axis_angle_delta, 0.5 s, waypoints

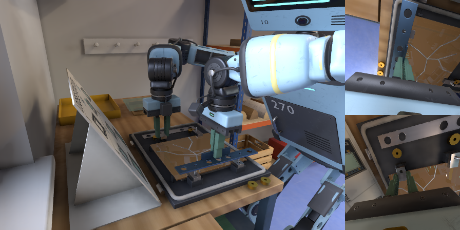R 554 -146 64, -1 0 -100, -100 0 1, 21. L 487 59 85, 1 0 -100, -1 -100 0, 3. Base. Camera 806 459 372, -40 -85 -35, -90 43 1

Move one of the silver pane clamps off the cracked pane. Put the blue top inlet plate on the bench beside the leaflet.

right position: -3.0 -3.1 1.7; rotation: -0.24 -0.13 -0.96 0.5; gripper: 0.0
left position: 10.3 6.3 1.0; rotation: 0.44 0.26 0.86 0.2; gripper: 0.0
